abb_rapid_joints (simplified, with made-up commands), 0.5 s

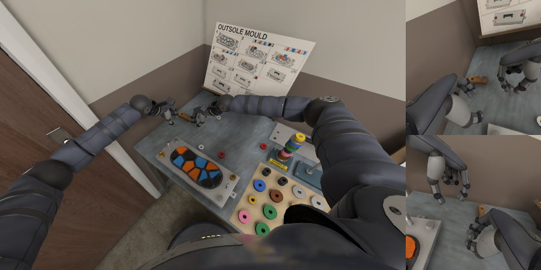R joints 74 40 -96 84 79 -30 32, 611 -105 82, -11 34 -93, 93 37 2, 6, tips 16 34 124, 24 56 125, 7 54 125, -10 42 56, -22 42 51. L joints 61 21 -67 80 51 -57 43, 634 1 120, -8 -27 -96, -96 29 0, 37, tips 15 -21 125, 24 -72 126, 6 -72 126, -10 -40 66, -21 -39 59. Torso joints 726. Base. Head -14 52. Camera 123 -18 630, 60 -15 -79, -25 -97 0
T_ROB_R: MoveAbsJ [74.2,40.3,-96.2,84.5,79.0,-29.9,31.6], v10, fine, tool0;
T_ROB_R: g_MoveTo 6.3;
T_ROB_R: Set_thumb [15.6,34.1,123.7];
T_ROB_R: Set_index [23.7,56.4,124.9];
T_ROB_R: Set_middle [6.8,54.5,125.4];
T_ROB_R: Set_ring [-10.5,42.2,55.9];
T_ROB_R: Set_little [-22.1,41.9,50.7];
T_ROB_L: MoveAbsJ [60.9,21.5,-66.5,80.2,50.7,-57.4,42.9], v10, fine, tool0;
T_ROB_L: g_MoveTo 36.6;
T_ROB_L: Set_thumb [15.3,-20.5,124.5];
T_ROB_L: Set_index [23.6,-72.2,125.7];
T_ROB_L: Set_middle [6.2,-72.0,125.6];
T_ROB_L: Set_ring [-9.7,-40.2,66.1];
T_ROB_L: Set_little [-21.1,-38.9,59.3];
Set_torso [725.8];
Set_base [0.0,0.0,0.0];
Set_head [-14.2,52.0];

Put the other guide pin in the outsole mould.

T_ROB_R: MoveAbsJ [68.7,54.8,-90.1,99.2,107.6,-42.7,-22.9], v300, fine, tool0;
T_ROB_R: g_MoveTo 0.0;
T_ROB_R: Set_thumb [16.5,45.2,120.0];
T_ROB_R: Set_index [22.4,50.3,122.6];
T_ROB_R: Set_middle [5.8,48.8,123.0];
T_ROB_R: Set_ring [-10.2,41.9,56.3];
T_ROB_R: Set_little [-21.6,41.7,50.7];
T_ROB_L: MoveAbsJ [58.4,1.0,-61.5,51.1,26.3,-46.7,76.5], v300, fine, tool0;
T_ROB_L: g_MoveTo 30.7;
T_ROB_L: Set_thumb [15.2,-23.5,124.5];
T_ROB_L: Set_index [23.6,-70.0,125.4];
T_ROB_L: Set_middle [6.2,-69.9,125.3];
T_ROB_L: Set_ring [-9.8,-40.3,65.9];
T_ROB_L: Set_little [-21.1,-38.9,60.3];
Set_head [-14.1,52.0];
